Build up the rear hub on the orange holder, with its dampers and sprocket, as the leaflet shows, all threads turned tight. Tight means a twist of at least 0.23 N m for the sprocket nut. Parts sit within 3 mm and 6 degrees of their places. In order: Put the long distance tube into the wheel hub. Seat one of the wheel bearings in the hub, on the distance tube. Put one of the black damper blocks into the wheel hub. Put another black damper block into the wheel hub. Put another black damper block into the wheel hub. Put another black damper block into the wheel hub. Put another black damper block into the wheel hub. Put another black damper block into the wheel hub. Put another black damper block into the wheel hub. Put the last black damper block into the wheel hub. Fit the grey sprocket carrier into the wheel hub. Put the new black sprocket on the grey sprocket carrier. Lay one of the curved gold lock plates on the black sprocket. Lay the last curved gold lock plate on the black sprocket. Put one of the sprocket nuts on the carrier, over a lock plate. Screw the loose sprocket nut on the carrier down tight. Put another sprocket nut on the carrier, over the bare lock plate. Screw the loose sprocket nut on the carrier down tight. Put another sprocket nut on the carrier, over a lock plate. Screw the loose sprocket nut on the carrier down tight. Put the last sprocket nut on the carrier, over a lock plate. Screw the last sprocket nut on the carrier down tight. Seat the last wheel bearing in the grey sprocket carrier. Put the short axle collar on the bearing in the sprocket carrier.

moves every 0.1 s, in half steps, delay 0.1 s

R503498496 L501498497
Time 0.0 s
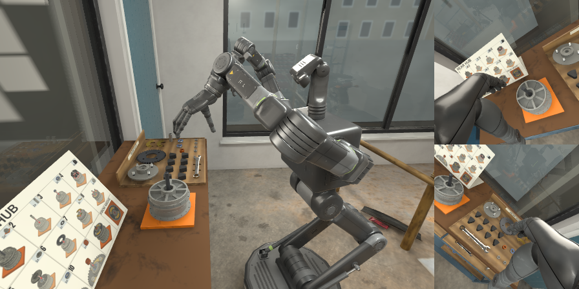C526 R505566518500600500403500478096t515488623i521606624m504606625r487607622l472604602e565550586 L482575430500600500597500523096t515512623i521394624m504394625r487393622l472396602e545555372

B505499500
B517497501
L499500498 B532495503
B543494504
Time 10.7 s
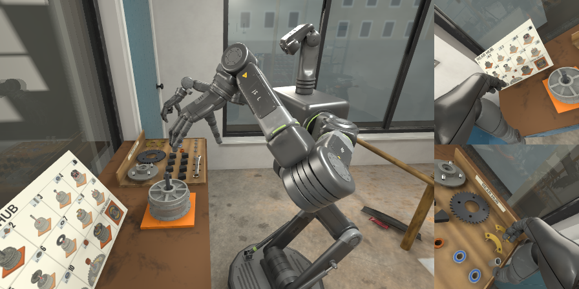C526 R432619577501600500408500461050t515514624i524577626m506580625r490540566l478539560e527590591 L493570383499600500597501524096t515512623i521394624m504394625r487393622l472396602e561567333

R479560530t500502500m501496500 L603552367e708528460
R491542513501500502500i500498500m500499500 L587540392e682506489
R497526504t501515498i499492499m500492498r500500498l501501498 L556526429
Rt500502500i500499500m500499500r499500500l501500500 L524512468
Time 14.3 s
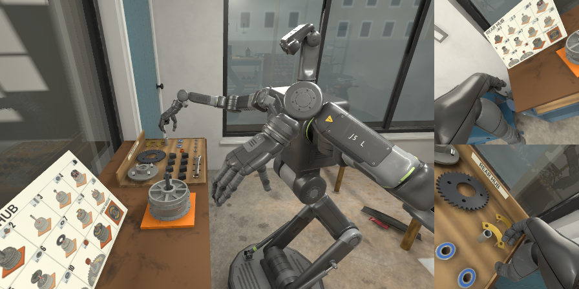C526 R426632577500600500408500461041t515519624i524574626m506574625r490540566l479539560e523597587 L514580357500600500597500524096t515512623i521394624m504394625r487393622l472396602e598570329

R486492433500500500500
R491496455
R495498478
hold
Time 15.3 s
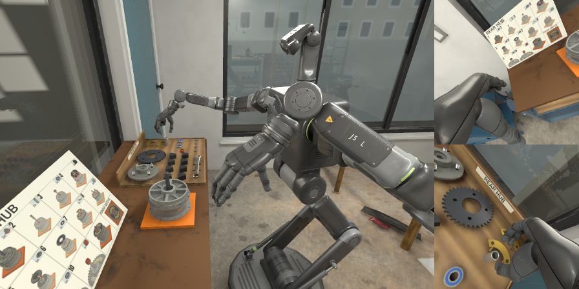C526 R424632567500600500408500461041t515519624i524574626m506574625r490540566l479539560e521599585 L514580357500600500597500524096t515512623i521394624m504394625r487393622l472396602e598570329

R502548499
R500544500
R500532500
R500514500
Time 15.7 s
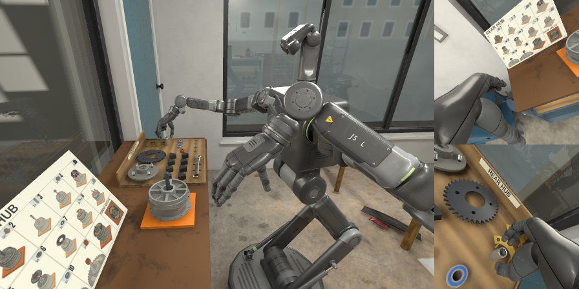C526 R425641567500600500408500461041t515519624i524574626m506574625r490540566l479539560e522602584 L514580357500600500597500524096t515512623i521394624m504394625r487393622l472396602e598570329

hold
hold
Rt500503500i500496500m500497500
Rt500505500i500494500m500495500
Rt500505500i500494500m500495500
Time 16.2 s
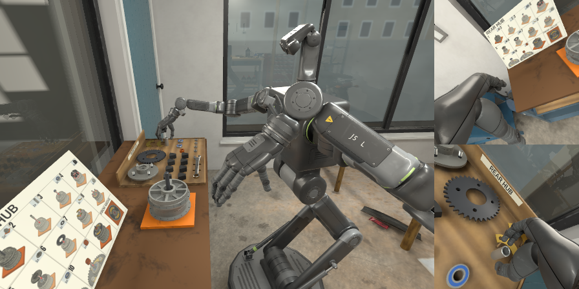C526 R425642567500600500408500461037t515521624i524572626m506573625r490540566l479539560e522602584 L514580357500600500597500524096t515512623i521394624m504394625r487393622l472396602e598570329

Rt500505500i500494500m500495500
Rt500504500i500494500m500495500
Rt500504500i500494500m500495500
Rt500504500i500494500m500495500
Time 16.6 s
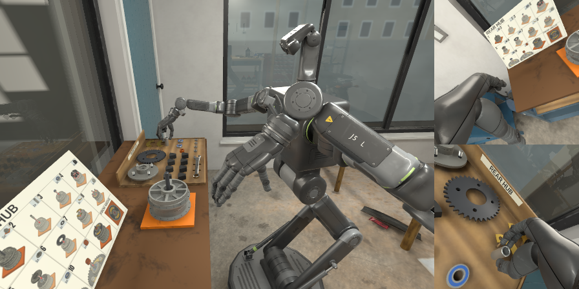C526 R425642567500600500408500461024t515526624i524564626m506566625r490540566l479539560e522602584 L514580357500600500597500524096t515512623i521394624m504394625r487393622l472396602e598570329

Rt500504500i500494500m500495500
Rt500504500i500494500m500495500
Rt499500500i500498499m500495500
Rm500495500
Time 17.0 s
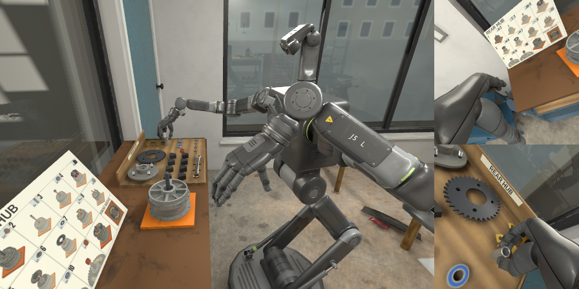C526 R425642567500600500408500461016t515529625i524559626m506560626r490540566l479539560e522602584 L514580357500600500597500524096t515512623i521394624m504394625r487393622l472396602e598570329

Rt500507499i499495499m500498499
Rt502516496i499492498m500496497r500500497l500500498
Rt502519494i498491497m500495496l501500497
R500498500i498491497m499494497r500500497
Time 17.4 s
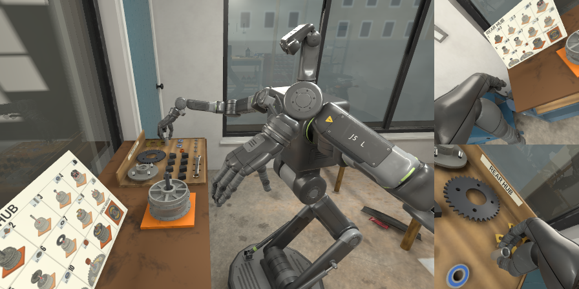C526 R425642567500600500408500461013t515530625i525558626m506559625r490540565l479539559e522602585 L514580357500600500597500524096t515512623i521394624m504394625r487393622l472396602e598570329

R499484498i498490497m499492497r500500497l501501497
R500468496t502516495r500500497
R503440483r500500497l500500498
R508424462498498501500i497489496r500500497l500500498e495474507
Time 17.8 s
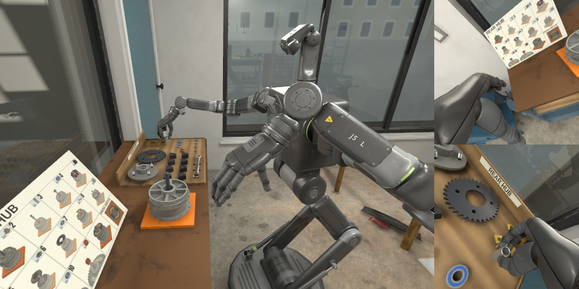C526 R425638566500600500408500461012t515531624i525558626m506559625r490540561l479540555e522601585 L514580357500600500597500524096t515512623i521394624m504394625r487393622l472396602e598570329

R515428428498494501500e493478504
R523446399500488500500r500501497l500501498
R526460382499484498500
R526464377499482498500t502518494i497488495m500492496l500501498
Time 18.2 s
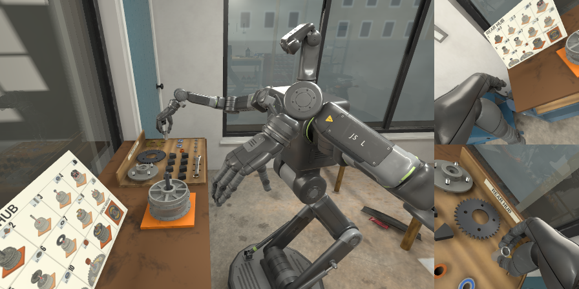C526 R428626551499600500410499456012t515531624i524558626m506559625r490540558l479540553e520598584 L514580357500600500597500524096t515512623i521394624m504394625r487393622l472396602e599570329

R523466377500480500500t503520493i497487495m500491495r500501499
R524468378500480500500t503522492i497486495m500490495l500501499
R527468379499480498500i497487495r499502499
R527468379499480498500
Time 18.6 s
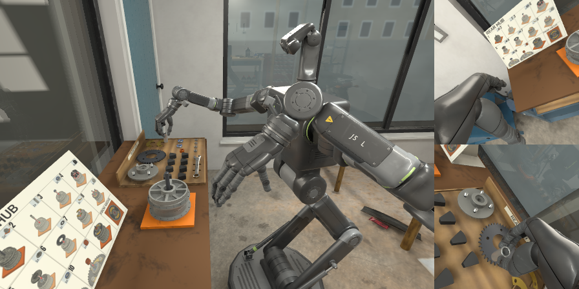C526 R433619527500600500417500445012t515531624i524557626m506559625r490541556l478542551e512601577 L514580356500600500597500524096t515512623i521394624m504394625r487393622l472396602e598570329

R525466380500480500500
R526466377498478501500
R527466379498480501500
R527468379499480498500
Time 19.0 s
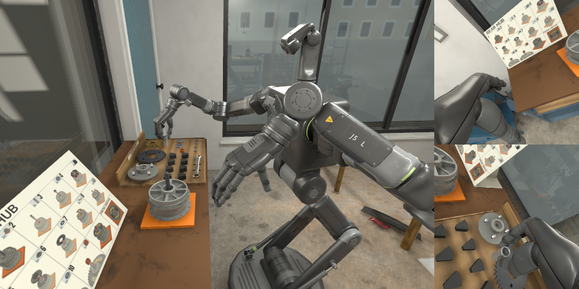C526 R439613502500600500426500433012t515531624i524557626m507559625r490543556l478542551e502603566 L514581356500600500597500524096t515512623i521394624m504394625r487393622l472396602e598570329

R526466377500480500500
R524466378500480500500
R526468382498480501500
R527468379497480499500
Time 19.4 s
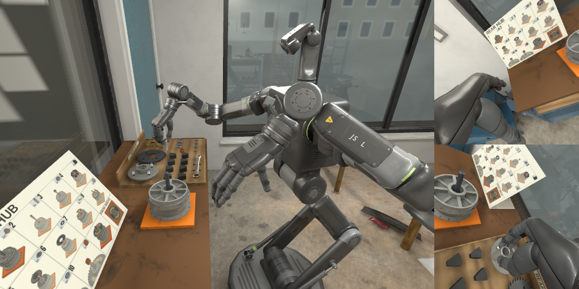C526 R444607478500600500435500424012t515531624i524557626m507559625r490543556l478542551e491602549 L514581356500600500597500524096t515512623i521394624m504394625r487393622l472396602e598570329

R527468381498480501500
R527468379500480500500
R527474379500480500500
R527482379500482500500
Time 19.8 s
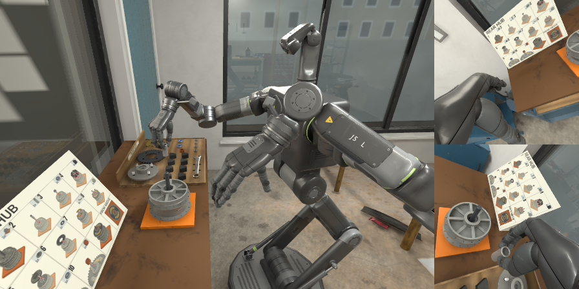C526 R449601453501600500447500415012t515531624i524557626m507559625r490543556l478542551e484597530 L514581356500600500597500524096t515512623i521394624m504394625r487393622l472396602e598570329

R524490387498486501500
R522494402498492501500
R518496428498496501500
R512498453
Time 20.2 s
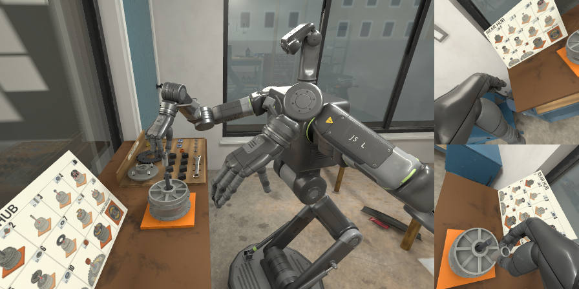C526 R454599431501600500454500411012t515531624i524557626m507559625r490543556l478542551e483594513 L514581356500600500597500524096t515512623i521394624m504394625r487393622l472396602e598570329

R505496479
hold
hold
hold
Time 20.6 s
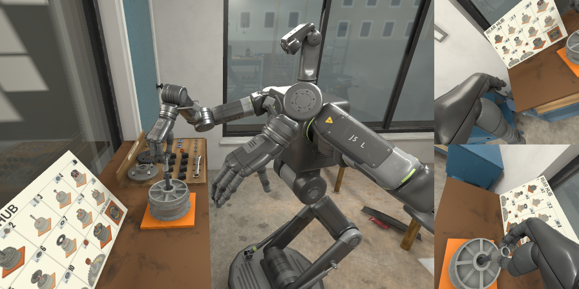C526 R455599426500600500454500411012t515531624i524557626m507559625r490543556l478542551e483594511 L514581356500600500597500524096t515512623i521394624m504394625r487393622l472396602e598570329

hold
hold
R502498504
R504498507
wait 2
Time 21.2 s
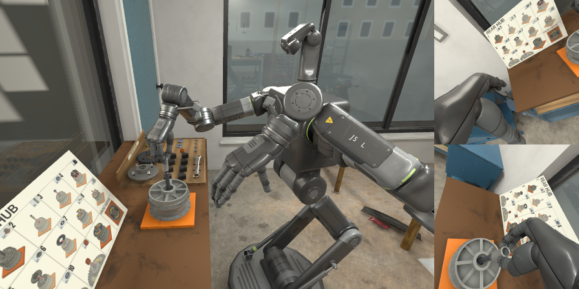C526 R455599427500600499454500411012t515531624i524557626m507559625r490543556l478542551e483594512 L514581356500600501597500524096t515512623i521394624m504394625r487393622l472396602e598570329

hold
R503506501
R502518499499500498500
R503534501496500497500
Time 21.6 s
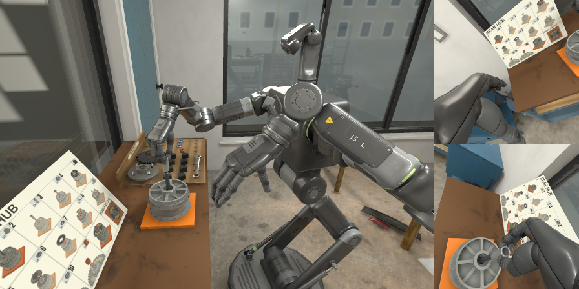C526 R455601427501600499454500411012t515531624i524557626m507559625r490543556l478542551e483595512 L514581356500600500597500524096t515512623i521394624m504394625r487393622l472396602e598570329

R501544502496500496500
R502552504496500496500
R500552504496500497500
R502552504
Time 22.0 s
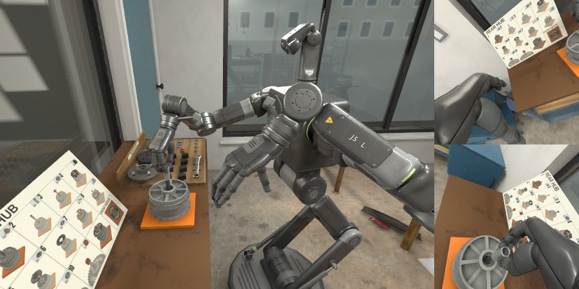C526 R455611427503600496454498411012t515531624i524557626m507559625r490543556l478542551e485602514 L514581356500600500597500524096t515512623i521394624m504394625r487393622l472396602e598570329

R501552502
R501552502
R501548502
R502540504
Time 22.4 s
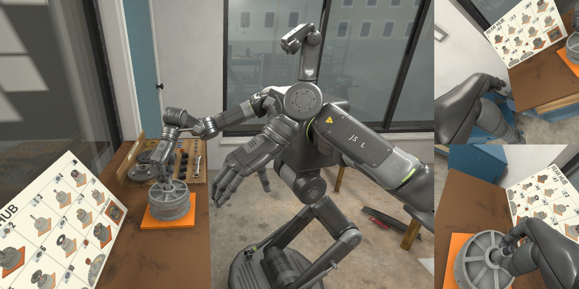C526 R455621427503600496454498411012t515531624i524557626m507559625r490543556l478542551e488608516 L514581356500600500597500524096t515512623i521394624m504394625r487393622l472396602e598570329

R502528504
hold
R501502502
R501498502
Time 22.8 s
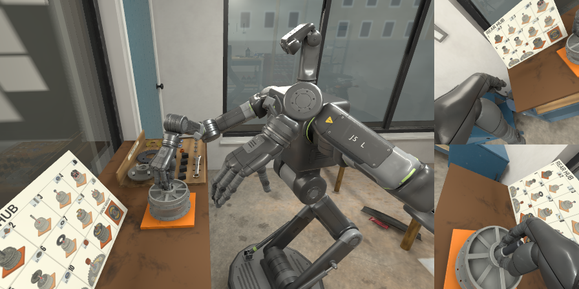C526 R455625427503600496454498411012t515531624i524557626m507559625r490543556l478542551e489610517 L514581356500600500597500524096t515512623i521394624m504394625r487393622l472396602e598570329

hold
hold
Rt502512497i499493498m499495498
Rt499500500i500499500m500499500
Rt500499500i500501500m500501500
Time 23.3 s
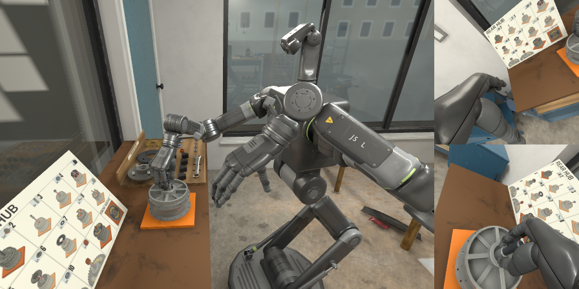C526 R455625427503600496454498411013t515531624i524558626m506559625r490543556l478542551e489610517 L514581356500600500597500524096t515512623i521394624m504394625r487393622l472396602e598570329

Rt500498500i499501500m500502500
Ri499502499m500502499
Rt500498500i500503500m500502500
Rt500495500i500509499m500505500r500500503l501498502
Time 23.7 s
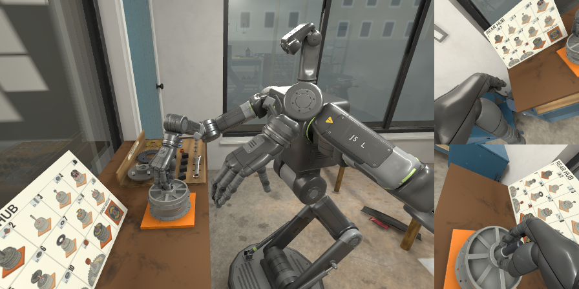C526 R455625427503600496454498411017t515529624i523560626m506562625r490543556l478542551e489610517 L514581356500600500597500524096t515512623i521394624m504394625r487393622l472396602e598570329

Ri500507499r500499504l500499503
Rt501495500i500504499r500498507l500498506
Rl500500504
Ri500499500r500501503
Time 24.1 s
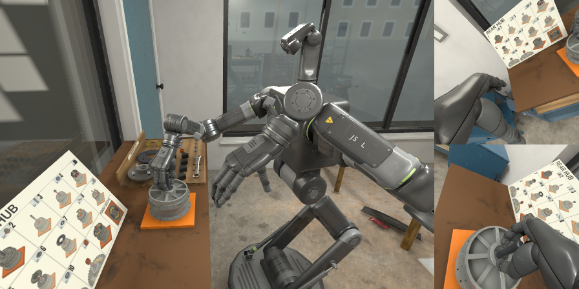C526 R455625427503600496454498411028t515524624i524567625m506566625r490541562l478540556e489610517 L514581356500600500597500524096t515512623i521394624m504394625r487393622l472396602e598570329

Rt500501500r500500502l501500502
Rr500500502
Rt500502500r500499502
Rl500500501
R501496502t499497500i500505500m500505500l500499501
R501484502t499490500i500510500m500510500
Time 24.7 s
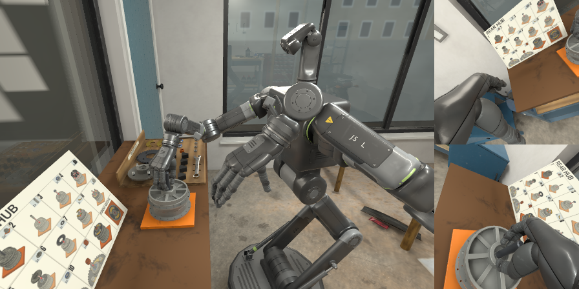C526 R455625427503600496454498411029t515524624i524567625m506567625r490540566l478539559e489610517 L514581356500600500597500524096t515512623i521394624m504394625r487393622l472396602e598570329

R502466504t500488500i500512500m500512500
R502436508t500493500
R500414518
R497416551500502500500
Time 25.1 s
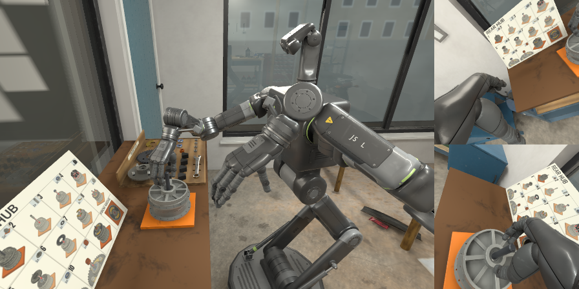C526 R455615428503600496454498411051t515514624i524579625m506579625r490540566l478539559e486605516 L514581356500600500597500524096t515512623i521394624m504394625r487393622l472396602e598570329

R495440588500504500500
R494474617500510500500e503496590
R492496627500514500500
R491512630502518499500
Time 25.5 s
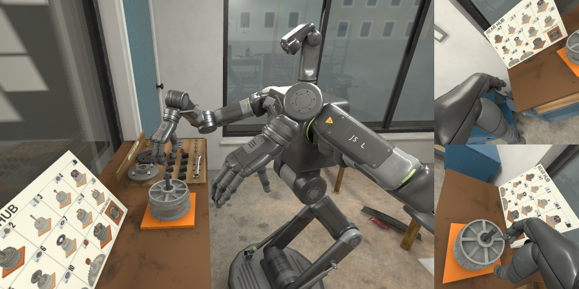C526 R454607448502600496449498414051t515514624i524579625m506579625r490540566l478539559e487603532 L514581356500600501597500524096t515512623i521394624m504394625r487393622l472396602e598570329

R492520627503520501500
R493526624503522501500
R492528627502522499500
R491528625502520499500
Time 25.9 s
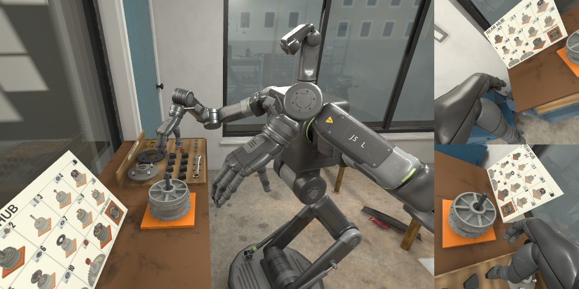C526 R452612473501600496437498423051t515514624i524579625m506579625r490540566l478539559e495606553 L514581356500600501597500524096t515512623i521394624m504394625r487393622l472396602e598570329

R491528625502520499500
R492528627503520501500
R490528628503522501500
R491528625503522501500
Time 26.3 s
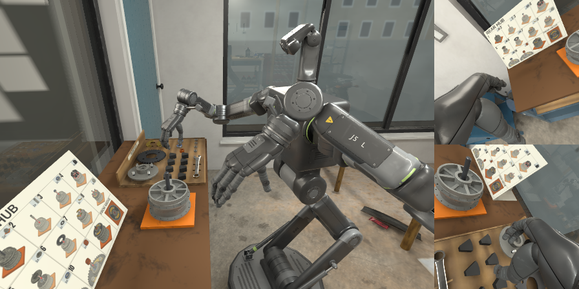C526 R450618498500600497426499432051t515514624i524579625m506579625r490540566l478539559e508606572 L514581356500600501597500524096t515512623i521394624m504394625r487393622l472396602e598570329

R491528625502522499500
R492528627502520499500
R490528626502520499500
R490530626503522501500
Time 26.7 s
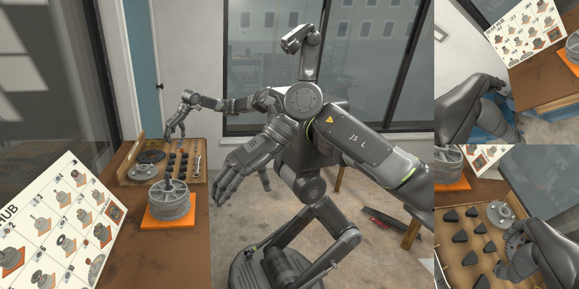C526 R448624524500600498417499444051t515514624i524579625m506579625r490540566l478539559e524599587 L514580356500600501597500524096t515512623i521394624m504394625r487393622l472396602e598570329

R491530625503522501500
R491528625503520501500
R491528621500518500500e550390537
R491536607500514500500e528374520
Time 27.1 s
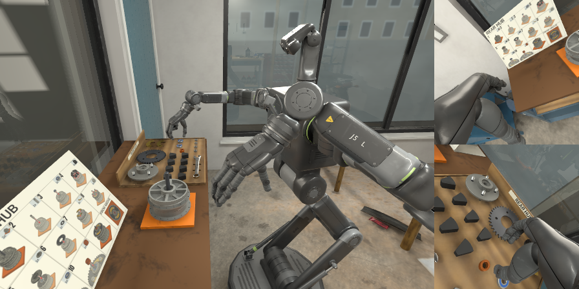C526 R446630549500600499410499456051t515514624i524579625m506579625r490540566l478539559e536582596 L514580357500600500597500524096t515512623i521394624m504394625r487393622l472396602e598570329

R492542591502510499500e513396507
R494540559e501456502
R497538526500504500500e499504498
R498522505
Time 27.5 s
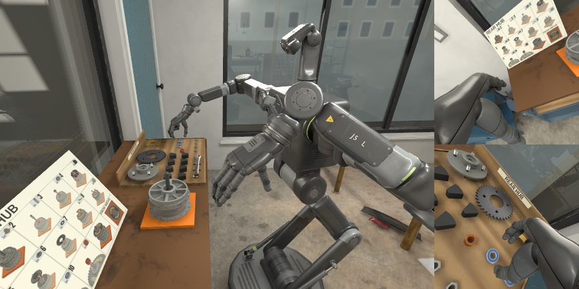C526 R445638562500600499408500460051t515514624i524579625m506579625r490540566l478539559e537571597 L514580357500600500597500524096t515512623i521394624m504394625r487393622l472396602e598570329

hold
R499500498
hold
hold
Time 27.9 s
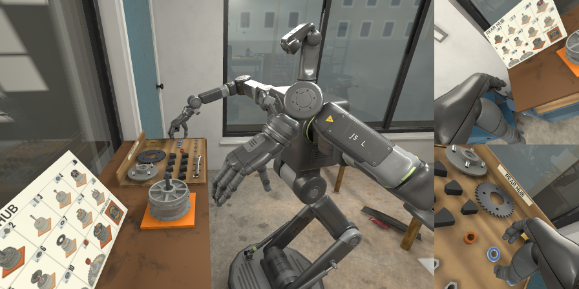C526 R445639562500600499408499461051t515514624i524579625m506579625r490540566l478539559e537572597 L514580357500600500597500524096t515512623i521394624m504394625r487393622l472396602e599570329

R498506496502500499500
R495516494
R495532494
R496544497
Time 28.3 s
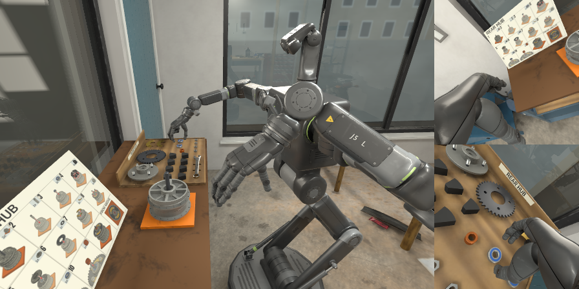C526 R444642561500600500408500461051t515514624i524579625m506579625r490540566l478539559e538579597 L514580357500600500597500524096t515512623i521394624m504394625r487393622l472396602e599570329

R499542498
R499530498
R499512498
hold
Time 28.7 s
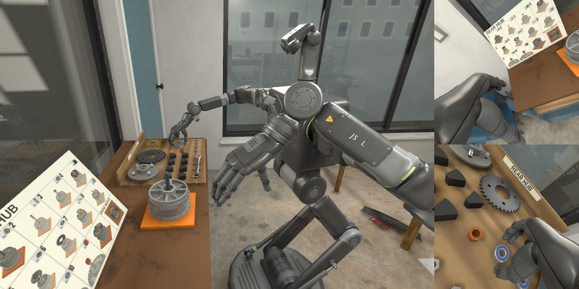C526 R444649561500600500408500461051t515514624i524579625m506579625r490540566l478539559e538585596 L514580357500600500597500524096t515512623i521394624m504394625r487393622l472396602e599570329

hold
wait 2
R499500498
R498500496
hold
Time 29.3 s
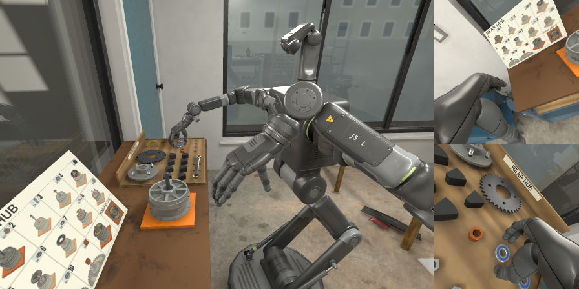C526 R444649561500600500408500461051t515514624i524579625m506579625r490540566l478539559e537586596 L514580357500600500597500524096t515512623i521394624m504394625r487393622l472396602e599570329

hold
hold
R498500501
R498502501
R501504502
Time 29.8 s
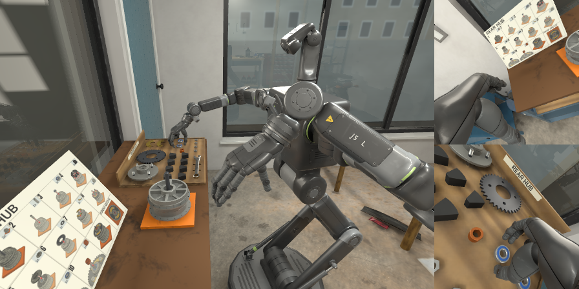C526 R444649561500600500408500461051t515514624i524579625m506579625r490540566l478539559e537586596 L514580357500600500597500524096t515512623i521394624m504394625r487393622l472396602e599570329

R501506502
R501504502
R500506500
R498504501
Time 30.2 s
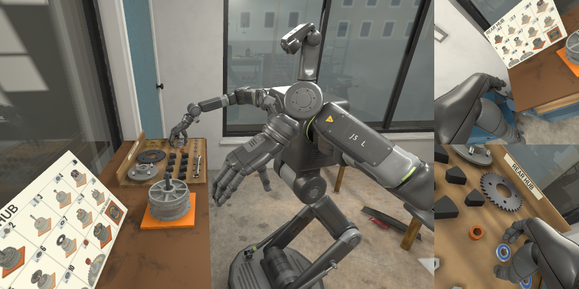C526 R444650561500600500408500461051t515514624i524579625m506579625r490540566l478539559e538586596 L514580357500600500597500524096t515512623i521394624m504394625r487393622l472396602e599570329

R500498500t500501500
hold
hold
R497500499
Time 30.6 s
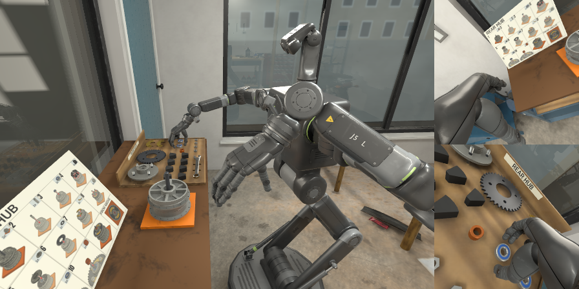C526 R444650562500600500408500461050t515514624i524579625m506579625r490540566l478539559e538586596 L514580357500600500597500524096t515512623i521394624m504394625r487393622l472396602e599570329

hold
hold
Rt500501500i500499500m500499500
Rt500505500i500495500m500495500
hold
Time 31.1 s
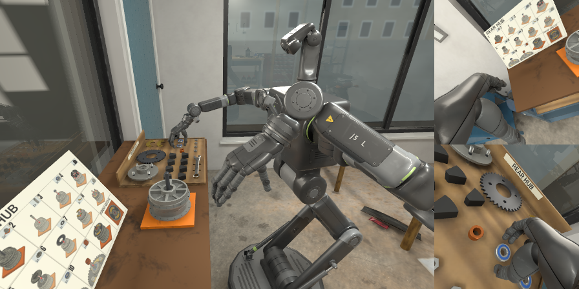C526 R444650561500600500408500461047t515516624i524578625m506578625r490540566l478539559e537587596 L514580357500600500597500524096t515512623i521394624m504394625r487393622l472396602e599570329

Rt500505500i500496500m500495500
Rt500504500i500496500m500495500
Rt500504500i500496500m500495500
Rt500504500i500496500m500495500
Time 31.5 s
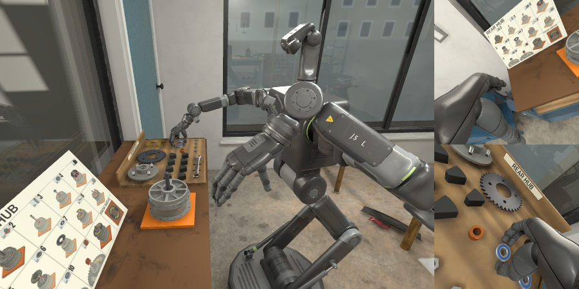C526 R444650561500600500408500461036t515521625i524572625m506571625r490540566l478539559e537587596 L514580357500600500597500524096t515512623i521394624m504394625r487393622l472396602e599570329

Rt500505500i500496500m500495500
Rt500505500i500496500m500495500
Rt500500499i500496500m500501500
Rt500502499i500501500m500499499
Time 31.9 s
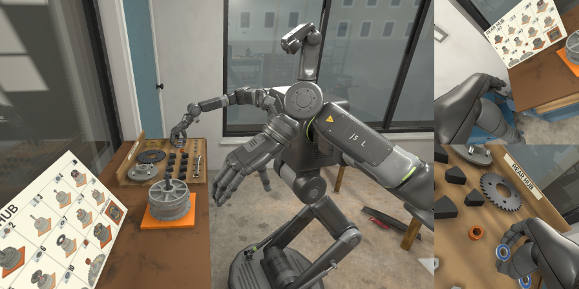C526 R444650561500600500408500461031t515523625i524568625m506568626r490540566l478539559e537586596 L514580357500600500597500524096t515512623i521394624m504394625r487393622l472396602e599570329

Rt500509498i500498499m500496498r500500499l501500499
Rt501515497i499495499m500493498r500500497l501500497
Ri499494499
Rr500500497l501500497
